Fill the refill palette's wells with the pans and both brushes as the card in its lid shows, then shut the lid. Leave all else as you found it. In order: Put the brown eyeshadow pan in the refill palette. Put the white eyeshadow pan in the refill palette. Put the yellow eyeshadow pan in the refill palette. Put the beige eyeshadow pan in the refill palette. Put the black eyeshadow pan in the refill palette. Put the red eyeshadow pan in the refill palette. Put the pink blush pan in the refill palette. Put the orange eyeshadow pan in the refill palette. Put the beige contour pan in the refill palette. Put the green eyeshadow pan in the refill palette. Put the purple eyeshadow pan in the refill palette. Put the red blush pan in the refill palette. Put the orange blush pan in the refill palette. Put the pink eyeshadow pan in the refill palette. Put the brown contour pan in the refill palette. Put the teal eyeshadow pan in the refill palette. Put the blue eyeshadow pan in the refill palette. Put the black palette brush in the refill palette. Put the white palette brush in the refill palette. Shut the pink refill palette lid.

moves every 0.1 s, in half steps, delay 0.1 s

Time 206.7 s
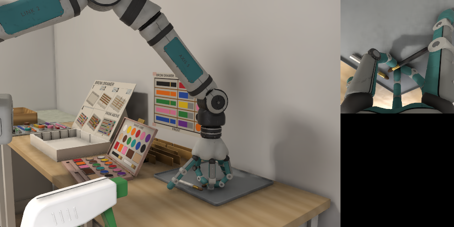C509 R531588467500600500558500418015t500485632i609465632m509512632r491513632l387463629e459456444

Rt500505500m497496500r503496500
Rt500500499m500500499r500500499
R498498500t500501498i502499498m499499498r501499498l503501503
R498490500i499500500l506502505
R498476498t500503499i498501502m498498499r501498499
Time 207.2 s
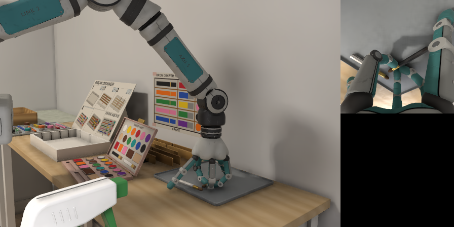C509 R531588467500600500558500418009t500488632i609465632m508510632r492510632l388463629e459456444

R496464496i498501502l505502504
R482462482500492500500l506502505
R459462464500480500500i499500500m499498499l506502504
R433460447500466500500t500502498l506502504
R410460437500452500500
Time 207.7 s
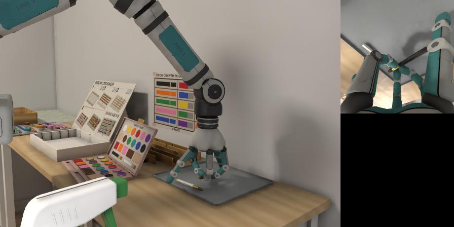C509 R526580463500600500564500423008t500489633i606466635m507510632r492510632l396466637e455447442

R391472439500446500500i496501503
R380486448500446502500i495502504
R372494468500446502500
R371498486500448502500
R371498508498450502500
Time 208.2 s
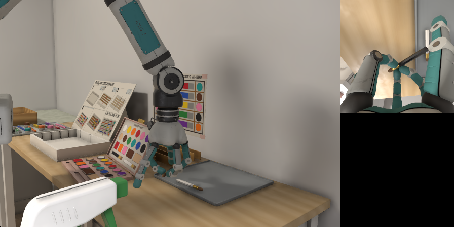C509 R500574450501600500591500458008t500489632i602467638m507510632r492510632l400467639e438428434

R373498528500452500500
R377500547500456502500
R384500559500460502500
R391498570500462502500
R396498579500464502500
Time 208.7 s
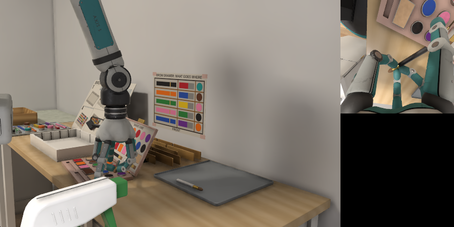C509 R462574459501600500600499506008t500489632i600468640m507510632r492510632l400467639e423419439

R401502587502466502500
R405506589502468502500
R411514592502472502500
R419524591502476502500
R436528576502480502500
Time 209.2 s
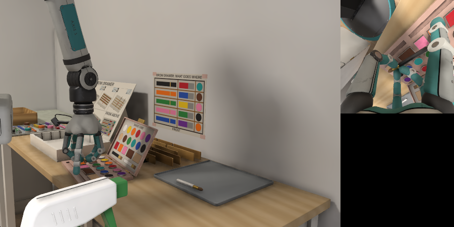C509 R435576483501600499593500538008t500489632i600468640m507510632r492510632l400467639e410419453

R454530558502484502500
R470524539
R482516524502496500500
hold
R498500502
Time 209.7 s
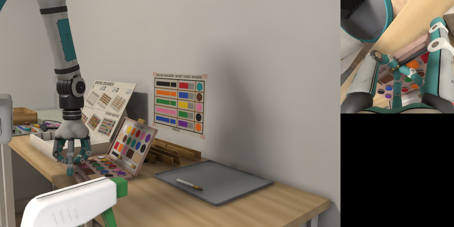C509 R423583497500600499587500549008t500489632i600468640m507510632r492510632l400467639e407424466

R500498500502500502500
hold
hold
hold
hold
hold
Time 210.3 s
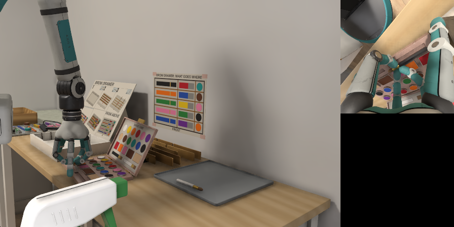C509 R423583498500600500587500550008t500489632i600468640m507510632r492510632l400467639e407425466

R500504498500504498500
R500510496500506498500r501500500
R498510496t500501500m500499500
R498508496t500499500m500501500r499500500
Rr499500500
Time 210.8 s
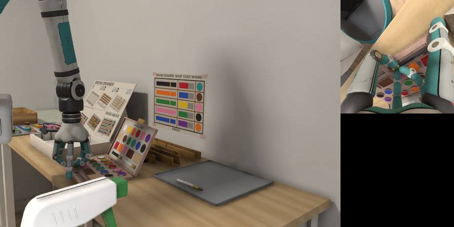C509 R423585498500600500588500548008t500489633i600468640m507510633r493510633l400467639e408426468

Rt500499500m501501500r499501500
Rt500499500m501502500r499502500
Rt500497499m503503500r498503499
R500496500t500496499m503504500
R500494500m503504500r498502500
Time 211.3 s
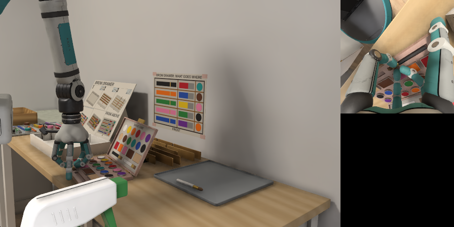C509 R423585498500600500588500548012t500486633i600468640m508511632r491511632l400467639e408426468

R500494498t500498500i503499498m501502500l497499498
Ri508497494r500501501l492498495
Ri510497492m499499501l491497493
Ri509497493l491497493
Ri506498495
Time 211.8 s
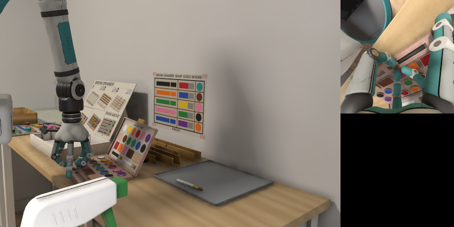C509 R423585498500600500588500548018t500483632i607465634m510514633r490514632l392465634e408426468

Ri504499496l497499498
Ri502499498l497499497
hold
Ri503499497
Ri503499497
Rl499500499
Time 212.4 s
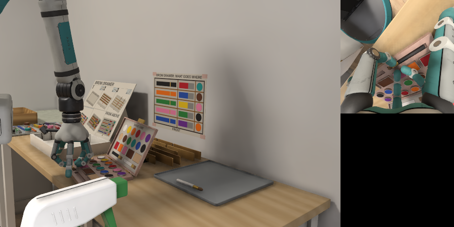C509 R423585498500600500588500548018t500483632i611464631m510514633r490514633l388464630e408426468

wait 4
R498486498
R502476496t500498500m501502499r499501500
R521470486500498500500
R549470472500496500500m501502500
R579468455500494502500
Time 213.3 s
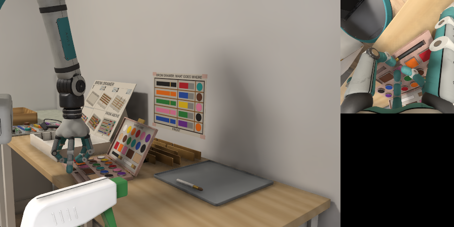C509 R425580497500600500588500548020t500482632i611464631m510514632r489514633l387463629e407423463

R600468445500492500500
R610476438500490500500
R615488435500490500500
R617494433500490498500
R615498433498490498500
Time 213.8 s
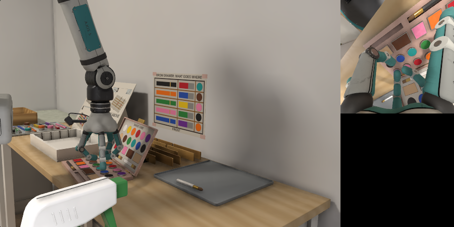C509 R452574482499600501583500555021t500481632i611464631m511515633r489515633l387463629e418421450

R617500435498490498500
R619500437498490498500
R622500443498490498500
R623504453498492498500
R623514474498492498500
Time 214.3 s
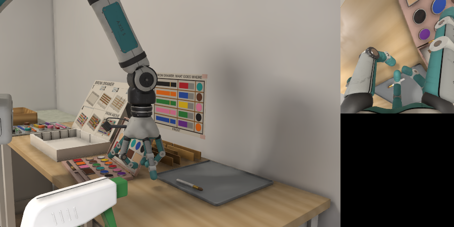C509 R485574465499600501578500563021t500481632i611464631m511515633r489515633l387463629e433426442

R619524495498490498500
R597530513500492498500
R570532521500494498500
R544524518
R525516512
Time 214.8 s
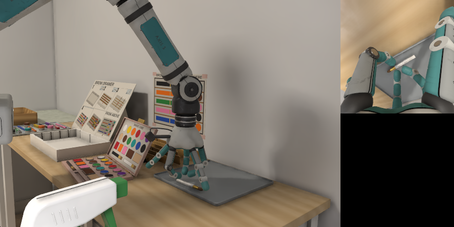C509 R513581464499600500573500569021t500481632i611464631m511515633r489515633l387463629e450441442

R512506505
hold
hold
hold
hold
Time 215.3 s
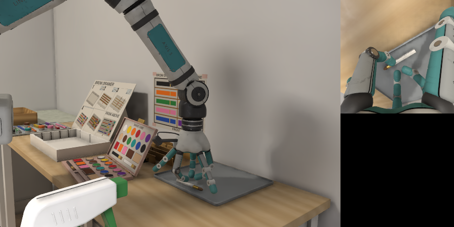C509 R517583466500600500573500569021t500481632i611464631m511515633r489515633l387463629e452444443

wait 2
R498506502
R496514504500498500500
R496514502
R498508500
R502504502
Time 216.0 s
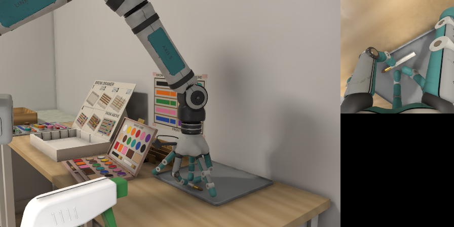C509 R516586466500600500572500569021t500481632i611464631m511515633r489515633l387463629e453446444

R506504505
R509502507
R513498511
R513498511
R511502511
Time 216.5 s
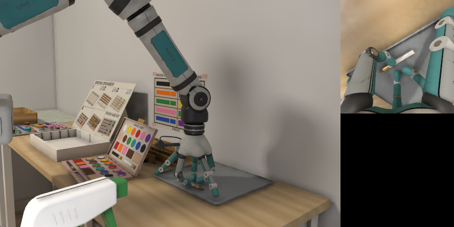C509 R519586469500600500572500569021t500481632i611464631m511515633r489515633l387463629e454448445

R507506509
R504510504t500501500i501499498m499498500r501499500
R502508500t500505500m497496500r503496500
R500504498
R498502498t500504500m497496500r503496500
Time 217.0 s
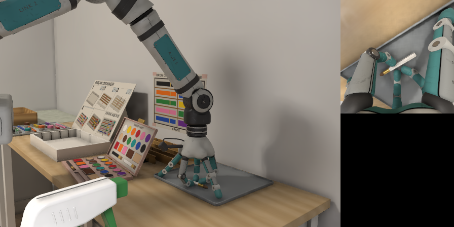C509 R521588471500600500572500569016t500484632i609464632m509513632r490513632l387463629e456451447

Rt500504500m497496500r503496500
Rt500504500
Rt500499500m498496500r500501500
Rt500501499i503500497m499499499r501499499l501500501
Rt500501498i501500499m499499498r501499498l505502505
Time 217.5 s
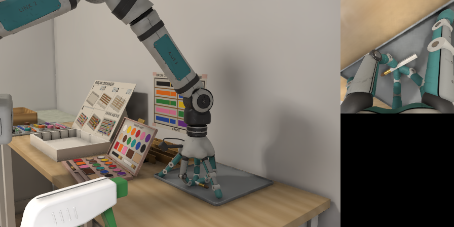C509 R521588471500600500572500569009t500487633i609464633m507509633r492510633l387463629e456451447

R496496498t500503499i499501501l506502505
R496488498i498501502l506502505
R498476498l505501504
R496466496500498500500r501498499l506502504
R477464490500490500500
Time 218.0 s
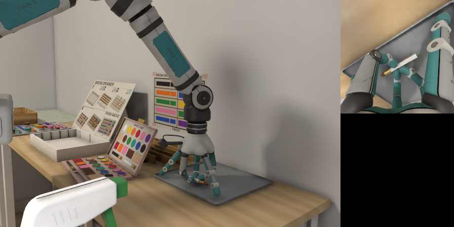C509 R521585471500600500572500570009t500487633i606466635m507510632r493510632l394465635e455449446

R451464483500480500500
R418460478500468500500t500502498i499500501l503501502
R390460477500462500500
R375472488500466500500
R370484498500474502500
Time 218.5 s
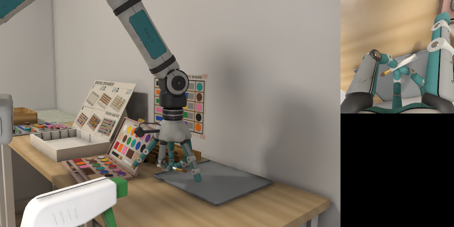C509 R500575466501600500552500586009t500487632i605466636m507510632r493510632l400468639e443434443

R370492510500488502500
R370498518500504502500
R371502522500520502500
R373504524500534500500
R375514526500546500500
